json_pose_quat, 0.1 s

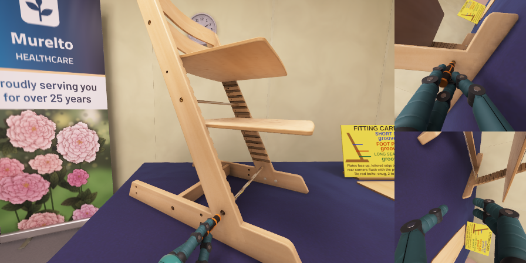R 485 -388 222, 83 25 -49, 47 15 87, 46, tips 0 -32 145, 12 31 147, -12 32 146. L 522 16 75, 87 -49 -2, -24 -39 -89, 0, tips 0 -9 148, 12 -36 158, -12 -13 157. Base. Head 5 7. Camera 200 9 363, 99 9 -13, 9 -100 0
{"right": {"position": [0.485, -0.388, 0.222], "rotation": [0.301, 0.511, 0.697, 0.403], "gripper": 0.046, "thumb": [0.000, -0.032, 0.145], "index": [0.012, 0.031, 0.147], "middle": [-0.012, 0.032, 0.146]}, "left": {"position": [0.522, 0.016, 0.075], "rotation": [0.203, -0.496, 0.513, -0.671], "gripper": 0.000, "thumb": [0.000, -0.009, 0.148], "index": [0.012, -0.036, 0.158], "middle": [-0.012, -0.013, 0.157]}, "base": [0.000, 0.000, 0.000], "head": [0.094, 0.127]}

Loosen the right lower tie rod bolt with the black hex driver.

{"right": {"position": [0.485, -0.388, 0.221], "rotation": [0.301, 0.512, 0.697, 0.403], "middle": [-0.012, 0.031, 0.146]}, "left": {"position": [0.527, 0.015, 0.076], "rotation": [0.195, -0.505, 0.505, -0.673], "thumb": [0.000, -0.042, 0.121], "index": [0.012, 0.029, 0.137], "middle": [-0.012, -0.033, 0.158]}, "head": [0.092, 0.127]}
